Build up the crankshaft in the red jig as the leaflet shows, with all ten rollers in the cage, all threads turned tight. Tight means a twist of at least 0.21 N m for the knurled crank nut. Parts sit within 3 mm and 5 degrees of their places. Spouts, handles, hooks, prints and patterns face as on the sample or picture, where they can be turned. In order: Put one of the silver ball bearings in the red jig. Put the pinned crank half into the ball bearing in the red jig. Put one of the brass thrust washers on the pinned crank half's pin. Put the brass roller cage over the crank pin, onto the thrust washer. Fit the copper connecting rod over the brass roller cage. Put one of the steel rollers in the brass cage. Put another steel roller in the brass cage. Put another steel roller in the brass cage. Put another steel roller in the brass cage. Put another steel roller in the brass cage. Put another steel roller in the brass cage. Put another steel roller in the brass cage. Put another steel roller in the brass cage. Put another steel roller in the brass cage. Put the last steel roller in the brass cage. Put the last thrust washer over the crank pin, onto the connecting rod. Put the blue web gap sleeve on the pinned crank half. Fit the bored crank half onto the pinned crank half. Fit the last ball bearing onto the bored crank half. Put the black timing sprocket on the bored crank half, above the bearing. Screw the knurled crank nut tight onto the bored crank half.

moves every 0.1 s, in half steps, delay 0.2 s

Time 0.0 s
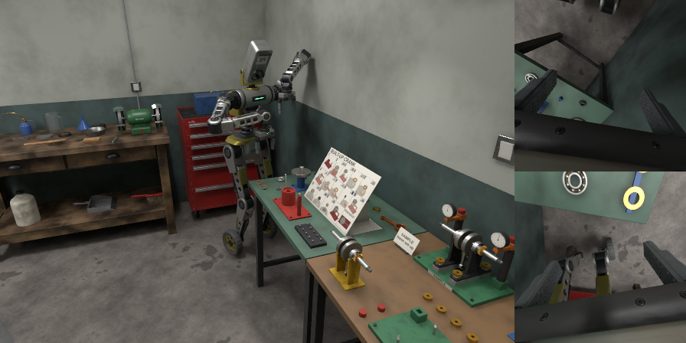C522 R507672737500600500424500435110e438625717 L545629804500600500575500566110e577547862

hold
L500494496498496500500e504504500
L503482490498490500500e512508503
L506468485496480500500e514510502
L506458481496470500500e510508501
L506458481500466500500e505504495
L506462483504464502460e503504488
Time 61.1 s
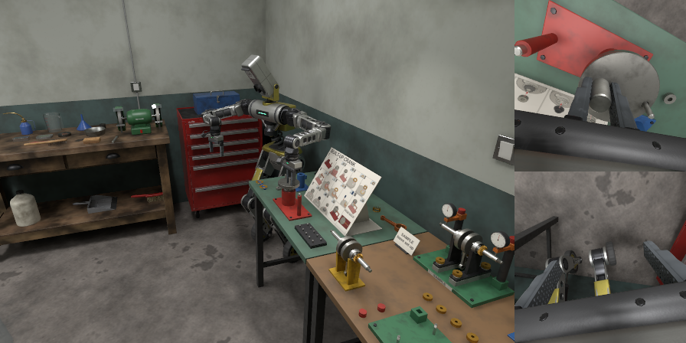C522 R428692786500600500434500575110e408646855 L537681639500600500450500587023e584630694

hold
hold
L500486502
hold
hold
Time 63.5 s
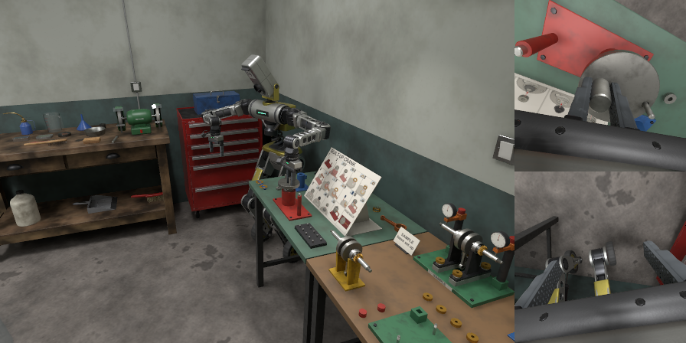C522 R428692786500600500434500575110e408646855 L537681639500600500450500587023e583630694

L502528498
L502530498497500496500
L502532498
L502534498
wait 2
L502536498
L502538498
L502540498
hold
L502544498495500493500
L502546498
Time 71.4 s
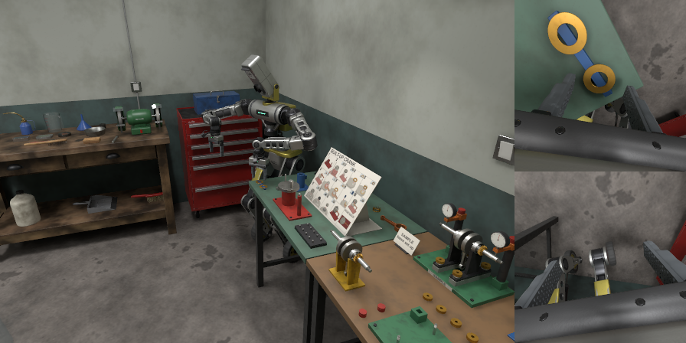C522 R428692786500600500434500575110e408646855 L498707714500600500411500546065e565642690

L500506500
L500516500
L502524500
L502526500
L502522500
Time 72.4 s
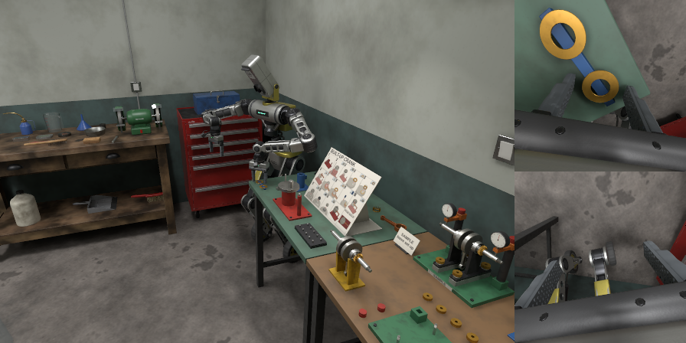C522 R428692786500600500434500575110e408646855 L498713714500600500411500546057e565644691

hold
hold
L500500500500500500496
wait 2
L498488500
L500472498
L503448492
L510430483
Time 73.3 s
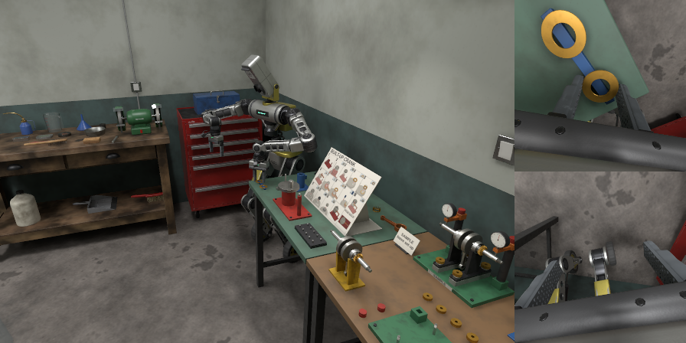C522 R428692786500600500434500575110e408646855 L498710714500600500411500546045e565643691

L519424462
L530428441
L537434430
L542438425
L542440423
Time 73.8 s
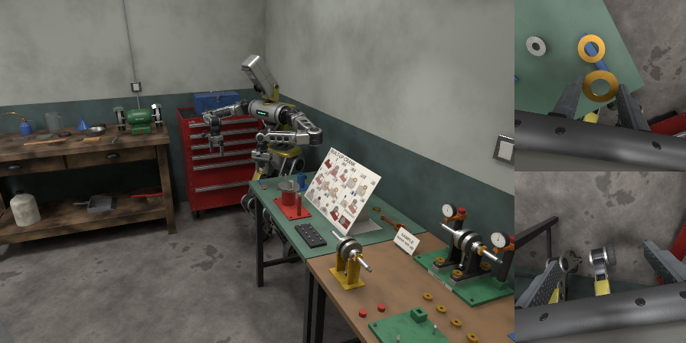C522 R428692786500600500434500575110e408646855 L504690702500600500411500546045e576634692

L540440422
L542444421
L544450419
L545458415
L547464411
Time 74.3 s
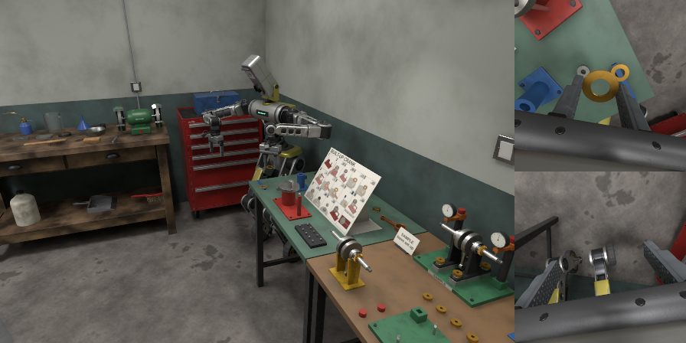C522 R428692786500600500434500575110e408646855 L516674680500600500411499546045e586629696

L548470409e506490501
L548478409e498492498
L550484408e493496493
L548490407e485498490
L545504415e481500490
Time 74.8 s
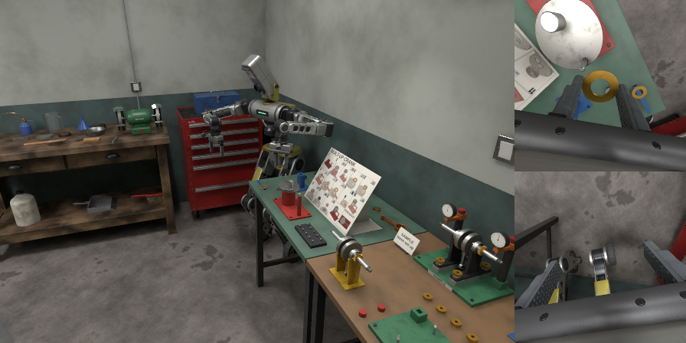C522 R428692786500600500434500575110e408646855 L529667655500600501411499545045e587627696

L538520426e481502490
L524534453
L509542479
L503532494
L500518498
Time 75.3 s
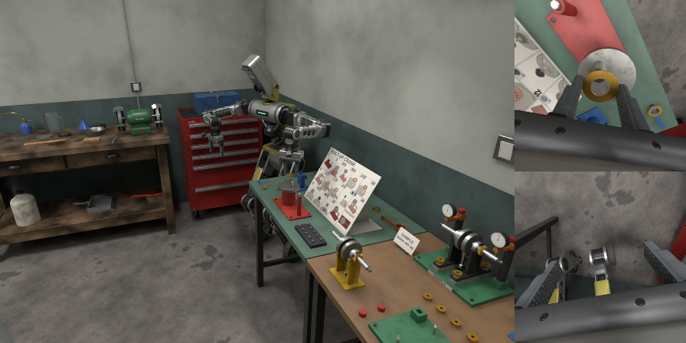C522 R428692786500600500434500575110e408646855 L538674639500600500411500546045e583628694

hold
hold
hold
L500502500
L500504500
L500504500
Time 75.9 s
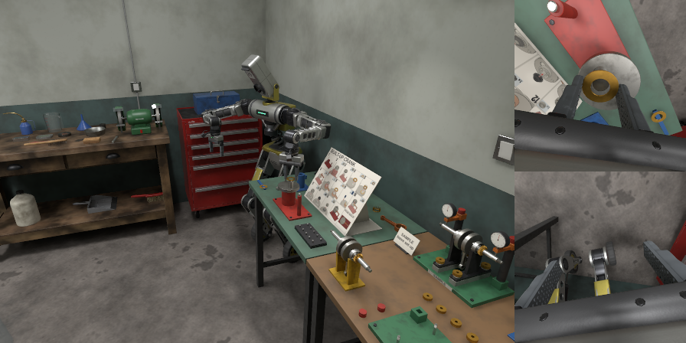C522 R428692786500600500434500575110e408646855 L537675639500600500411500546045e583628694

L500504500
L500504500
hold
hold
hold
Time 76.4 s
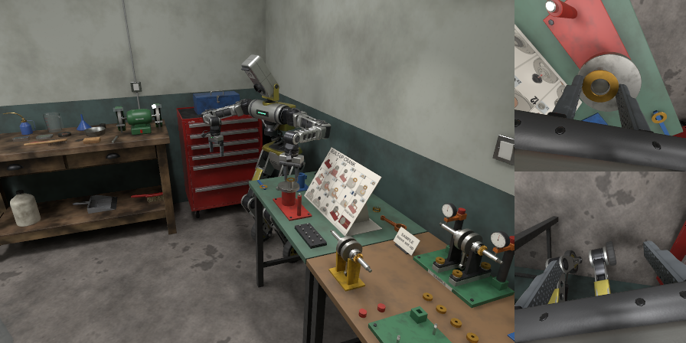C522 R428692786500600500434500575110e408646855 L537676639500600500411500546045e583628694

L500500500
L500504500
L500506500
L500508500
L500508500
L500510500
L500510500
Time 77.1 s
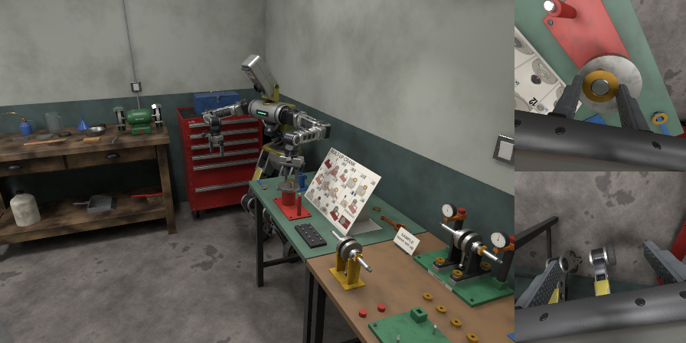C522 R428692786500600500434500575110e408646855 L537678639500600500411500546045e583629694

L500510500
L500510500
L500512500
L500512500
L500510500
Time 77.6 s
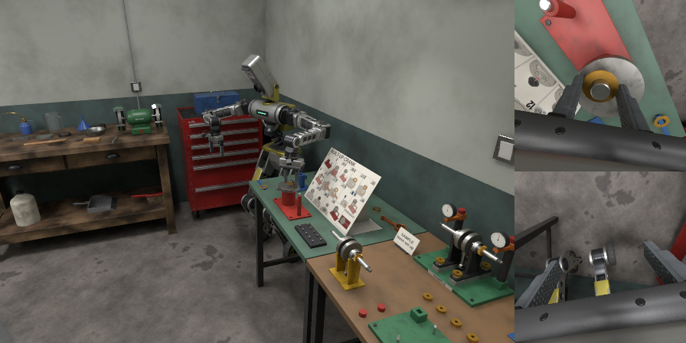C522 R428692786500600500434500575110e408646855 L538681639500600500411500546045e584629694

L500510500
L500510500
L500510500
L500510502
L500510502
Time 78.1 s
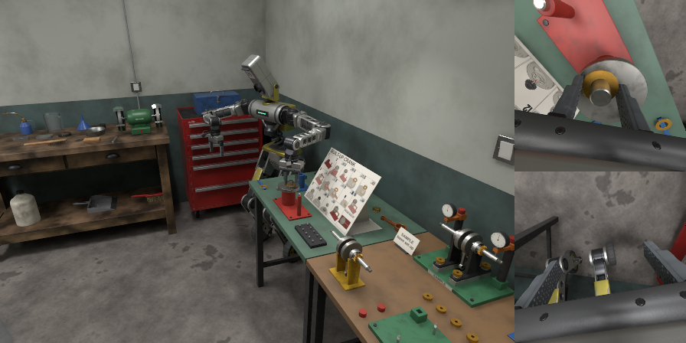C522 R428692786500600500434500575110e408646855 L538684639500600500411500545045e584630694

L500508500
hold
hold
hold
L500500500500500498512
hold
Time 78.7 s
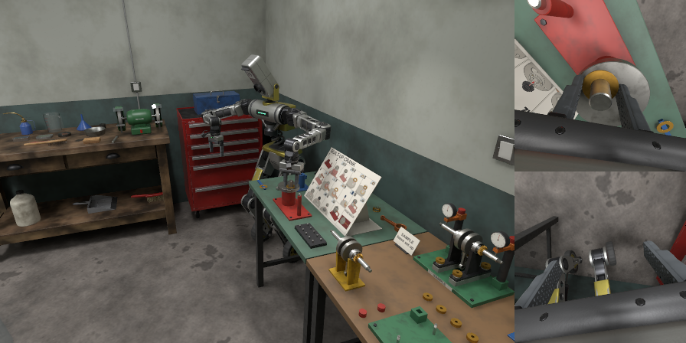C522 R428692786500600500434500575110e408646855 L538685639500600500411500546045e584630695

hold
hold
hold
hold
hold
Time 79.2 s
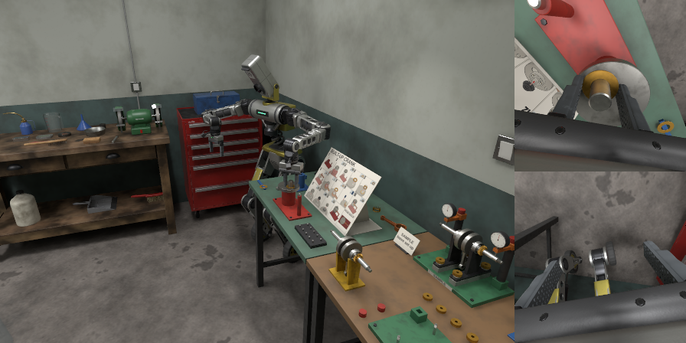C522 R428692786500600500434500575110e408646855 L538685639501600500411501546057e583630694

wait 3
L500488500
L500470500
L500446500
L504426499500498500500
L521418497498494500500
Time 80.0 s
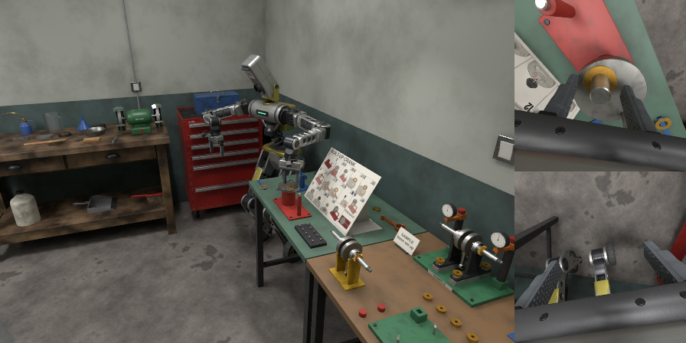C522 R428692786500600500434500575110e408646855 L538679639501600500411501545057e583629694

L543422495494490499497
L572436491490484499500
L592448489486478498500
L600454488486476500500
L600456488486478500500
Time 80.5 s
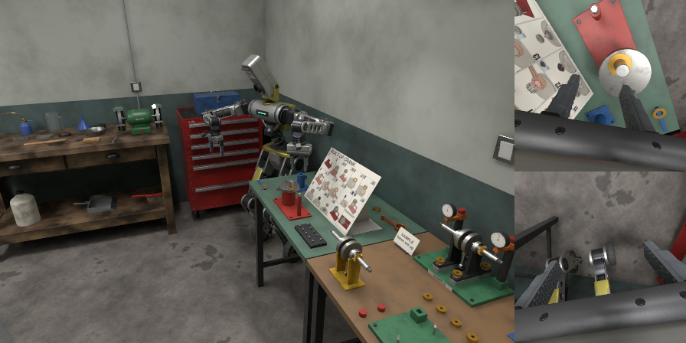C522 R428692786500600500434500575110e408646855 L552660637502600493406504534054e591625698

L600458486486478498500
L600458486486476498500
L600458488486476498500
L602458489486476498500
L602456489484476498500
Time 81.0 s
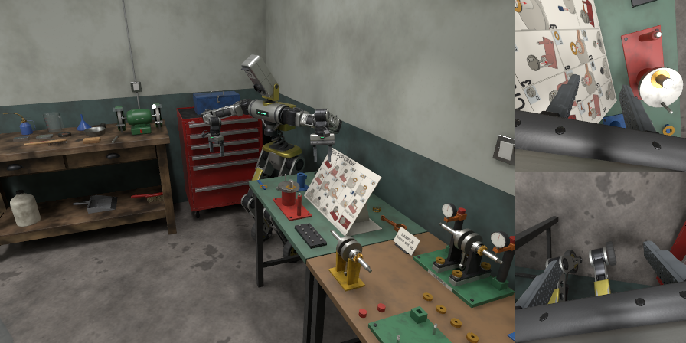C522 R428692786500600500434500575110e408646855 L580648633505598480401507512054e601624705

L602458489484478498500
L602462487484478498500
L604470487484476498500
L606490487484474498500e509506505
L606512487484476500500
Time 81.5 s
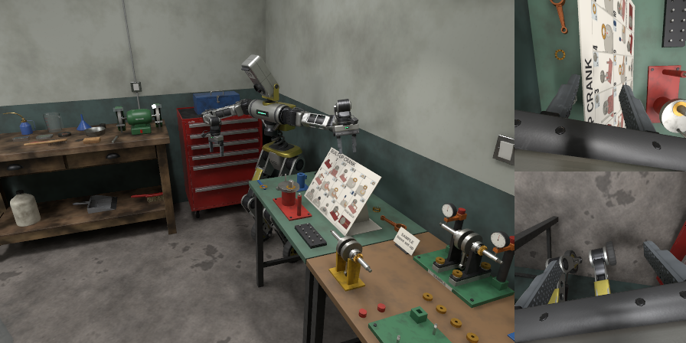C522 R428692786500600500434500575110e408646855 L609637630511594468401508488054e605624709

L598536488484478502500
L590554489486480502500
L582570490486482502500
Re500498500 L572582491488486500500e523520529
L555590493490488501500e517524524
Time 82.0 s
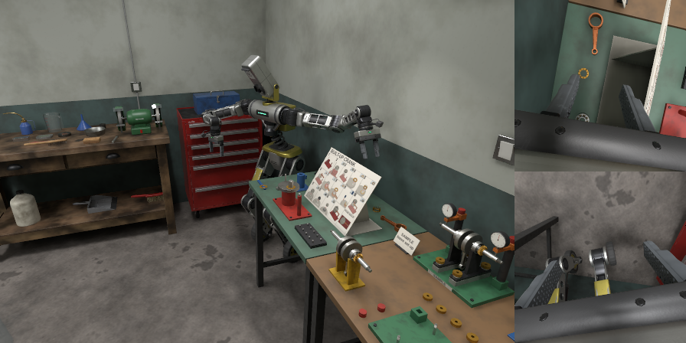C522 R428692786500600500434500575110e408646855 L635648627517589458405503467054e610626715

L537598495492492501500e516522520
L522604499496496501500e512522520
L510606499e505524511
L502608500e499528506
L498606502500500500500
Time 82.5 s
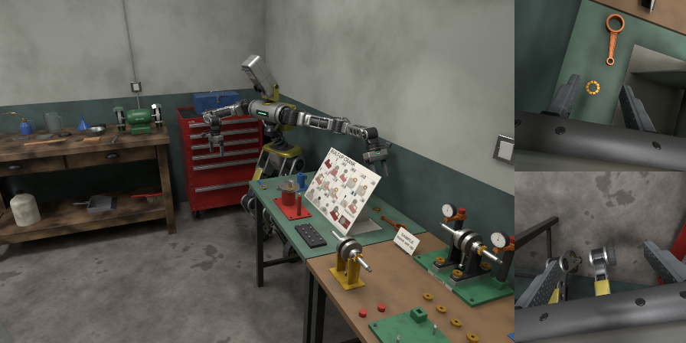C522 R428692786500600500434500575110e408645855 L645675626519587454408500461054e614632720

L500596502
L500582502
L498566500
L500552500
L500532500
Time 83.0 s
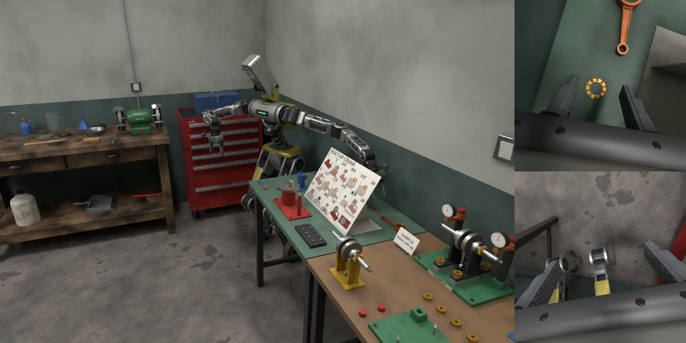C522 R428692786500600500434500575110e408645855 L644700626519587454408500461054e612638718

L500514502
L500504502
hold
hold
L500508500
L500516500500502500500
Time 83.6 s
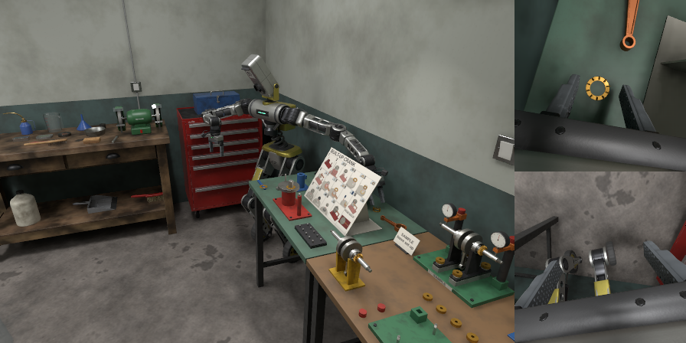C522 R428692786500600500434500575110e408645855 L644705626519587454408500461054e610639717

L500522498
L500528498e489524495
L500526498e488526497
L500520500e490518497
hold
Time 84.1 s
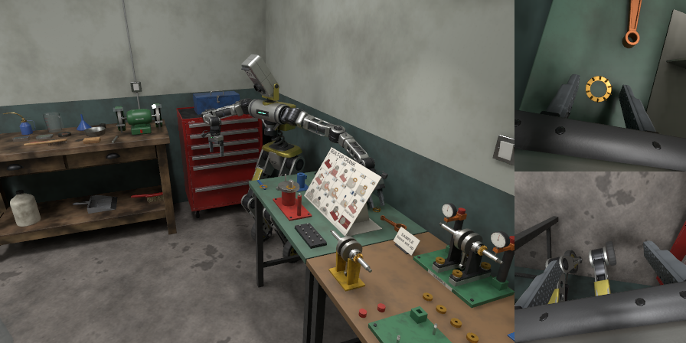C522 R428692786500600500434500575110e408646855 L644710625519587454408500462054e608643715

hold
L500500500
L500500500500500500477
L500500500
hold
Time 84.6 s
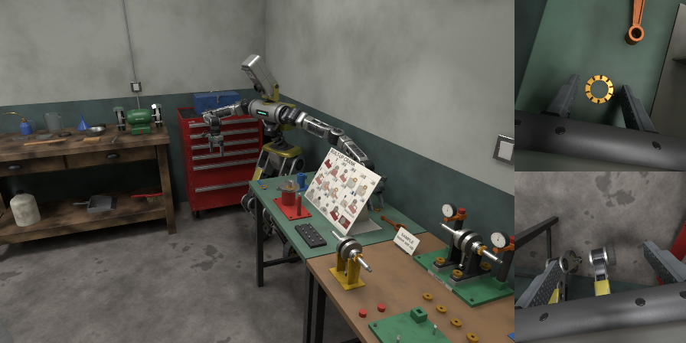C522 R428692786500600500434500575110e408645855 L644712626519587454408500462053e607644715

hold
hold
L500500500500500500494
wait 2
L500486500
L500470500
L500444500e518484516
L500422500
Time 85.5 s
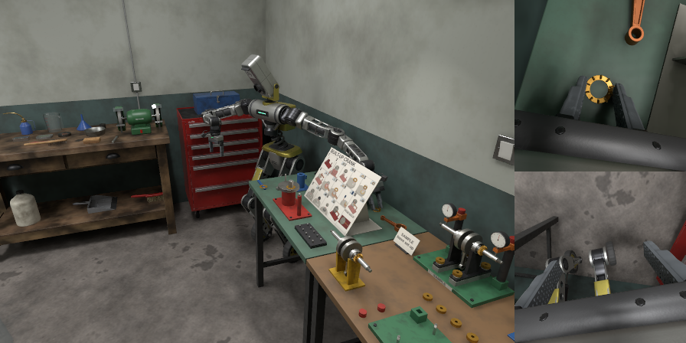C522 R428692786500600500434500575110e408645855 L644709626519587454408500462035e609642716

L500406500
L500396500
L500392500
L498390500e504480500
L490390499500498500500
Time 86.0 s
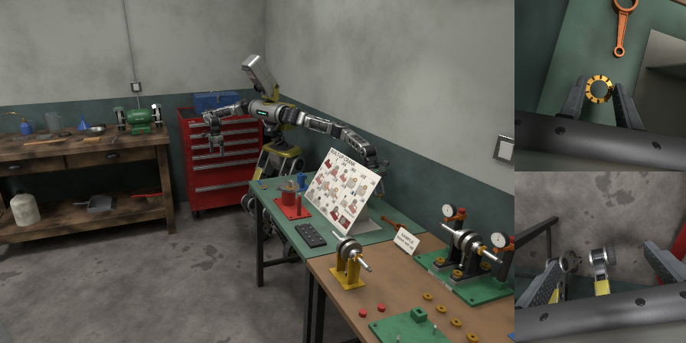C522 R428692786500600500434500575110e408645855 L644686626519587454408500462035e614635720

L480394501500496500500
L461400503500490502500
L445406505500486502500
L433416506502484502500e488488484
L424426509502482502500e483492474
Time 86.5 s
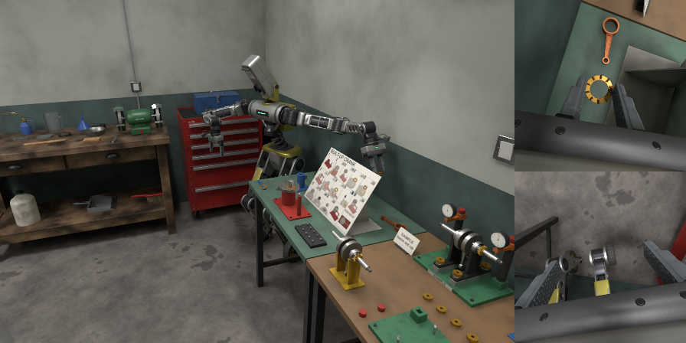C522 R428692786500600500434500575110e408646855 L638657626521587455410499457035e613629719

L412438509501478504500
L404454510501476504500
L398476509500476502500
L394498511500474502500
L394516511500474502500
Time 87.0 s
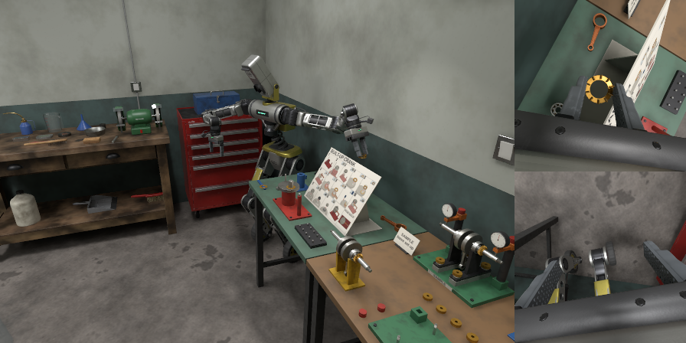C522 R428692786500600500434500575110e408646855 L615640629527588460420497440035e608627713

L396530511498474502500
L398536511498474502500
L400536512500474502500
L398536511500476502500
L396536511498476502500
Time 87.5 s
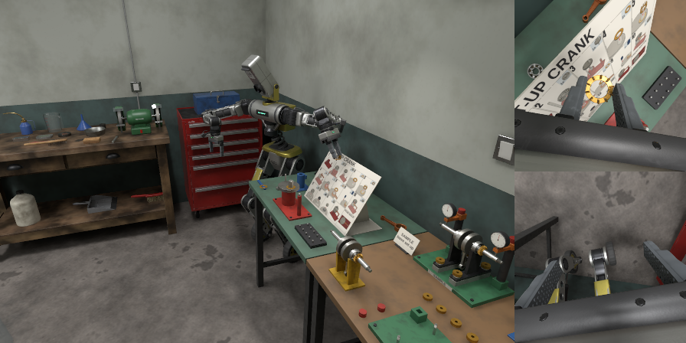C522 R428692786500600500434500575110e408646855 L586646633536587466437496423035e602625706

L398536513498474502500
L398536513498474502500e439492460
L398536511498474500500e430492463
L402538512498474500500e426496464
L410544511498478502500
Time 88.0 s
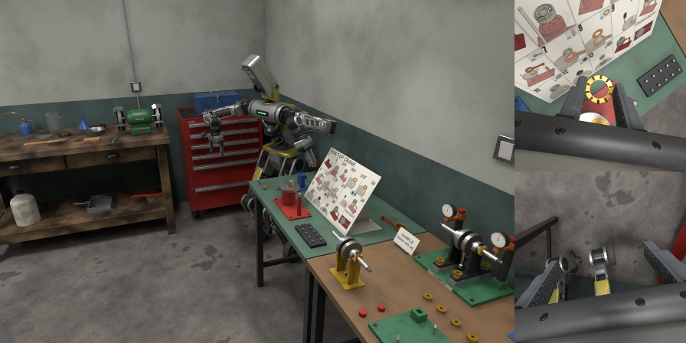C522 R428692786500600500434500575110e408645855 L558656636542587474457494410035e586624695

L426552509498482502500
L455556504500490502500
L480550501500496502500
L494534501
L498518500
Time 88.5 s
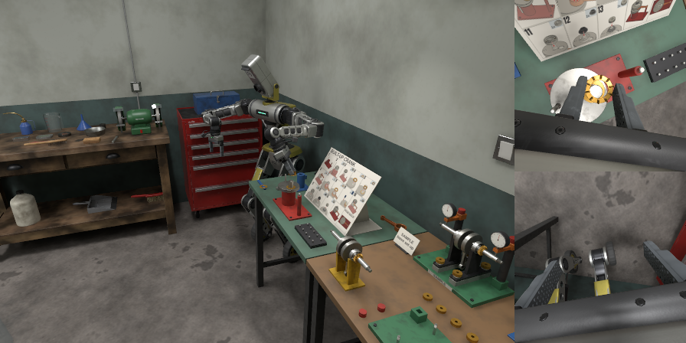C522 R428692786500600500434500575110e408645855 L539669638546587480472493404035e573627690

L500506500500500500500
hold
hold
L500500500500504500500
L500502500500508500500
